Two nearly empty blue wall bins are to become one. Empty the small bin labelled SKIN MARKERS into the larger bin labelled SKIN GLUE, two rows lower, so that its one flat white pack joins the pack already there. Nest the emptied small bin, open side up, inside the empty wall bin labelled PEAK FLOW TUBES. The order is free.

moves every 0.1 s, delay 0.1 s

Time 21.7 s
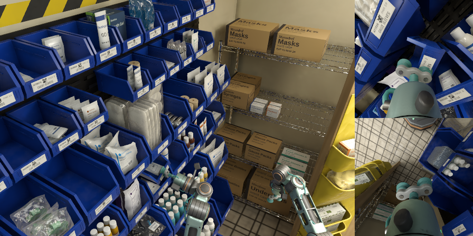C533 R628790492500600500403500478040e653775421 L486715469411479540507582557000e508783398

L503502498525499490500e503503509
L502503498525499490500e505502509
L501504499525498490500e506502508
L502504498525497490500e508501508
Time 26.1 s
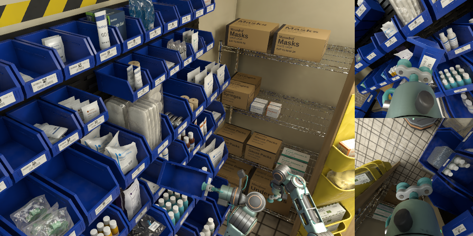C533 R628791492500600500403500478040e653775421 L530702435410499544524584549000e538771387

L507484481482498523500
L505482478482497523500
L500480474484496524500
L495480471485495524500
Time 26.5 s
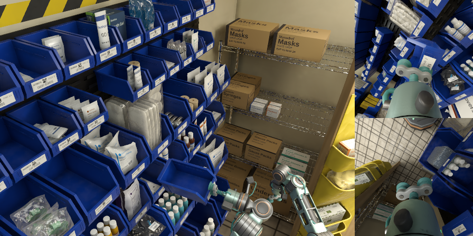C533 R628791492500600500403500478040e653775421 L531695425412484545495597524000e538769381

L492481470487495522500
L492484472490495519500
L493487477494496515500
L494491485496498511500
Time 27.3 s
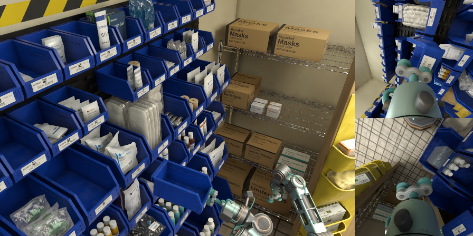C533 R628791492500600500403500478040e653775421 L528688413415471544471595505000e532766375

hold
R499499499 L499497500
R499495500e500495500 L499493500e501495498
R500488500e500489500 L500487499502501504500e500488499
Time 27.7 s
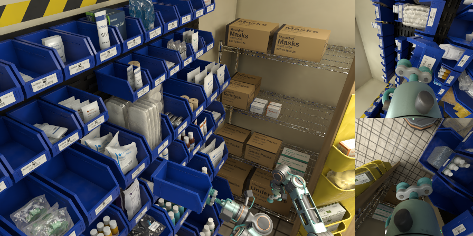C533 R628789492500600500403500478040e653774421 L527687414415471544471595505000e533765374

R500481499e500482500 L501480499e497482502
R500476499e500480501 L500475500e498479501
R499473500e499480503 L499471500e500478499
R500475500e499480502 L500474500e498479501
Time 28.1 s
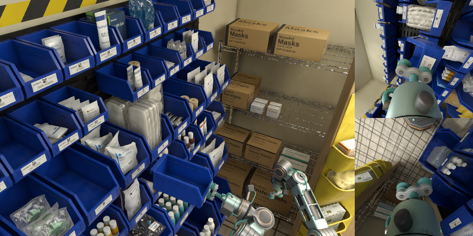C533 R628779492500600500403500478040e653766422 L527676413415472544471596505000e535756371

R500478500e499479500 L500477500e495480505
R499480500e500479500 L500478500e493481506
R499480500e500479500 L499478500e493481506
R500480500e500479500 L499478499e493481506
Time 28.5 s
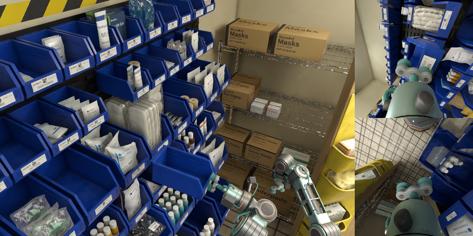C533 R628771492500600500403500478040e653757422 L528669413415471544471595505000e535747371

R500479500e500479500 L500478499e494481505
R499479500e500479500 L500478500e495481505
R499480500e500479500 L500478500e494481506
R500481500e500479499 L499479500e493481507
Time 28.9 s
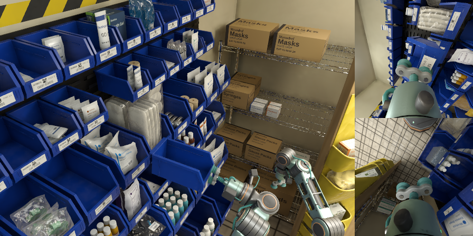C533 R628762492500600500403500478040e653749422 L528660413415471544471595505000e535738371

R500484500e501478498 L499482500e490482510
R499490500e501482497 L499488500e489488512
L499495500e491496510
Le494502506
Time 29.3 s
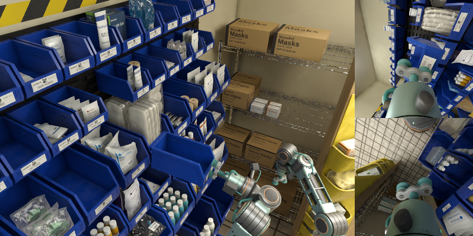C533 R628758492500600500403500478040e653741421 L528655413415471544470595505000e533733373

Le496503504
Le496502504
Le495502504
Le495502504
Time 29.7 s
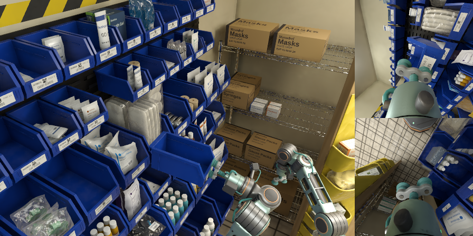C533 R628758492500600500403500478040e653742421 L528655413415471544470595505000e534733373

Le495502505
L496499497
L489497491504499503500
L480495484506497503500
L471494477507496504500
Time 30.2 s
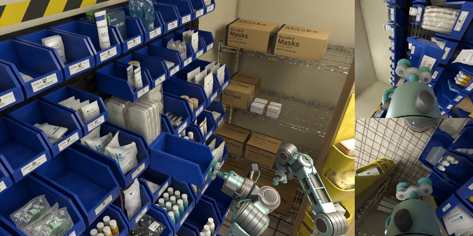C533 R628758492500600500403500478040e653742421 L525655411414471542471595507000e530733373

L465494472507496504500
L459494469507496504500
L455495467508496504500
L452497467507497505500e458507489
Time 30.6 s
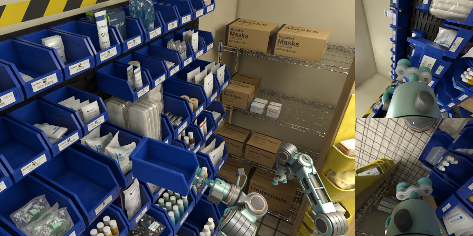C533 R628758492500600500403500478040e653742421 L510653399412467535469594513000e517733369

L450499471506498505500e458510488
L449502477504500504500e458513489
L449504486502502503500e461515490
L450505495500504502500e465515491
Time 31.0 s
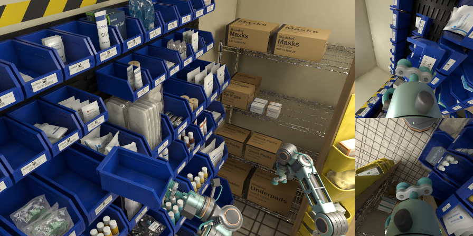C533 R628758492500600500403500478040e653741421 L489653388412464532468593518000e501736363

L451506502499505501500e469515492
L454507508499506500500e474515496
L457508511499506500500e477514498
L459508514499505501500e480511497
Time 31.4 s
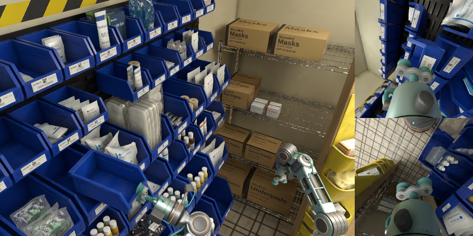C533 R628758492500600500403500478040e653742421 L468656390413470540475595517000e491741360

L461508515499504501500e482510498
L463508515499504501500e483509501
L466509515499503501500e484509503
L468509516500502502500e484509504
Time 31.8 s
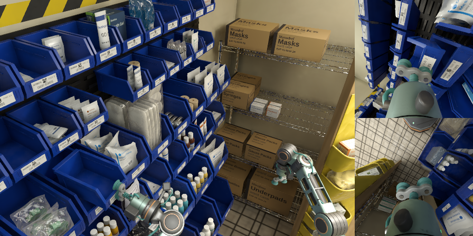C533 R628758492500600500403500478040e653742421 L451660397415477548481597513000e486744358

L469508515500502502500e485509505
L472508515500502502500e486508506
L474508514500501503500e487508506
L476507513501501503500e487508506
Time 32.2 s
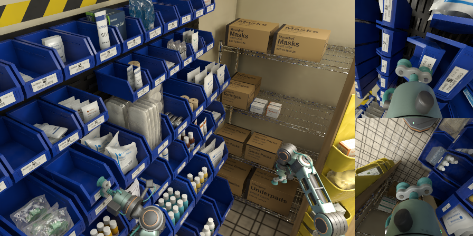C533 R628758492500600500403500478040e653743421 L439664404416481551484598510000e483747359

L479509512500501502500e489505506
L484513509498501499500e494501506
Re501496499 L489516505497500495500e500497505
L493518502496500492500e505493505
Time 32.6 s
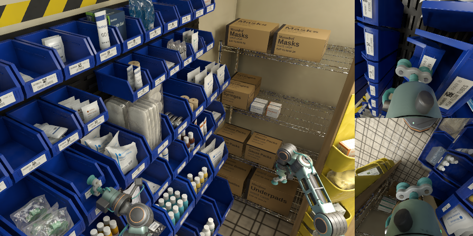C533 R628758492500600500403500478040e653742421 L432670408415490552491600505000e483747360

L496518501495500491500e508492504
L496518501495500492500e508492503
L496515501496500493500e507493503
L495514501497500494500e506495502
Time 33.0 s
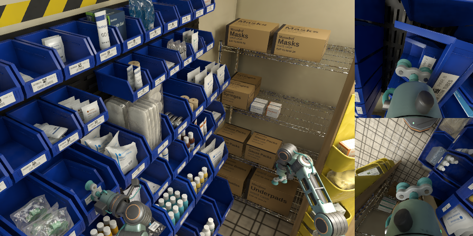C533 R628758492500600500403500478040e653742421 L431677409415508553506600496000e488743360

L497511501498500495500e505496502
L498507501499500497500e503497503
L498505501e497501504
L498503501502499504500e486509506
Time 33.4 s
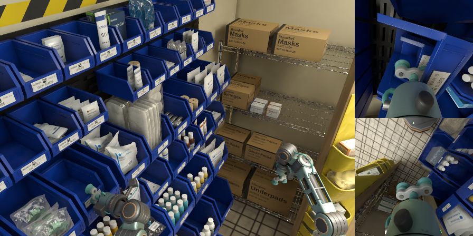C533 R628758492500600500403500478040e653742421 L430680409417519552516598489000e495739358

L498500500502499504500
hold
hold
hold
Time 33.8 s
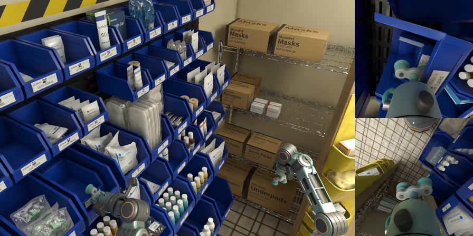C533 R628758492500600500403500478040e653742421 L431681409417521552518598488000e497738358

hold
L497498501
hold
L496496501
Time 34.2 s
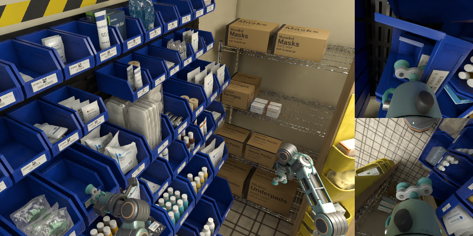C533 R628758492500600500403500478040e653742421 L431681409417522552518598488000e497738358

hold
L495495501
L496496501501500500530
hold
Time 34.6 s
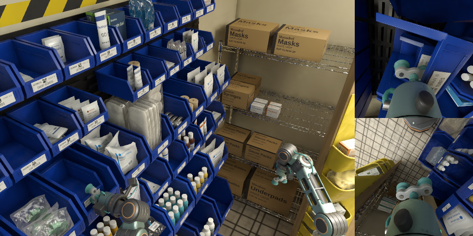C533 R628758492500600500403500478040e653742421 L430680409417521552518598489000e496739359

hold
L498497500501500503500
hold
L501496500501500502500
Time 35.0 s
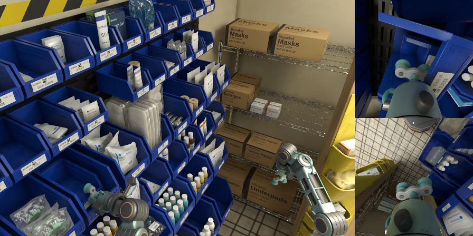C533 R628758492500600500403500478040e653742421 L429679409417518552515598490040e495739359

L503493499503500504500
L504488498505500507500
L503485498506500509500
L503481498507500511500
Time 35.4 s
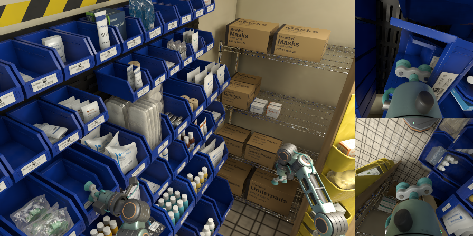C533 R628758492500600500403500478040e653742421 L431674409415506553505600497040e492741359

L505477498508500513500
L512477495507500512500
L519480489505500509500
L531488481502498504500
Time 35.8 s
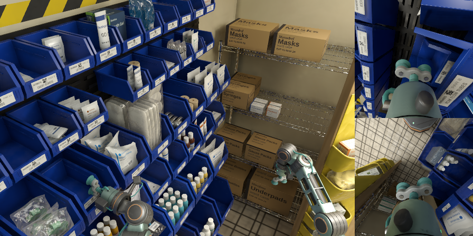C533 R628758492500600500403500478040e653742421 L436665405415489552490599506040e487743359

L539496475499496499500
L540500475498496496500
L535502479498496496500
L526502485498497497500
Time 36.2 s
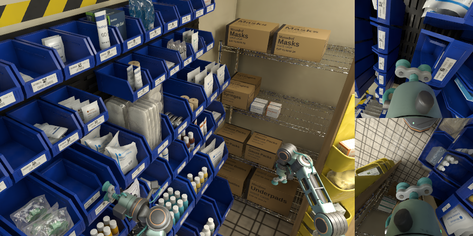C533 R628758492500600500403500478040e653742421 L452665395412493547493600503040e494739356

L516502490498498497500
L508501494
hold
hold
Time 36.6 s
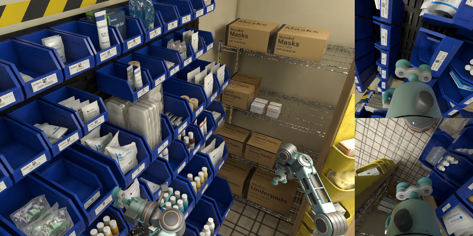C533 R628758492500600500403500478040e653742421 L456665393412495546495600502040e498737354

hold
hold
hold
L500501500
L500501501
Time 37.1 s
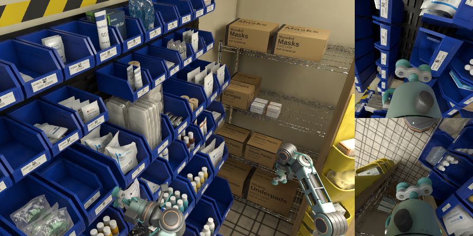C533 R628758492500600500403500478040e653742421 L455665393412495546496600502040e498737354

L500501501
hold
hold
hold
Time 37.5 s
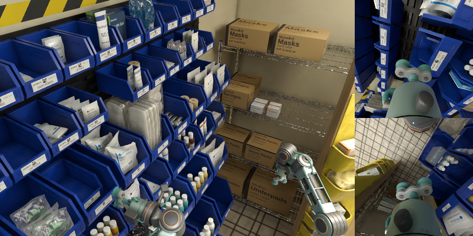C533 R628758492500600500403500478040e653742421 L455666394412495546496600502040e498737354

hold
hold
hold
hold
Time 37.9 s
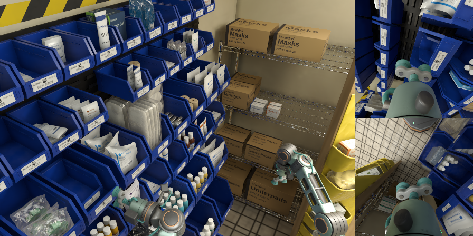C533 R628758492500600500403500478040e653742421 L455666394412495546496600502040e498737354

hold
hold
hold
hold
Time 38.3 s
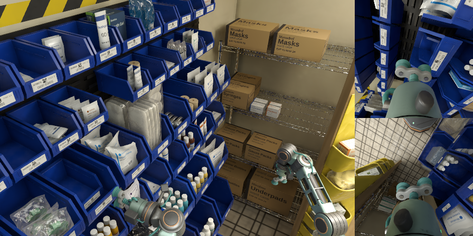C533 R628758492500600500403500478040e653742421 L455666394412495546496600502040e498737354

done
